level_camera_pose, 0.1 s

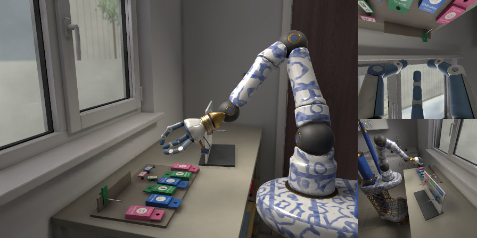R -55 296 969, -90 42 -12, -11 -48 -87, 34, tips 0 -33 146, 28 16 146, -9 5 147. Base. Camera 1351, 0 21 98, 100 2 0
R486574492410542488489452413034t500500500i500500500m500500500 B500500500

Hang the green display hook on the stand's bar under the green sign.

R476577485410542497481453414033
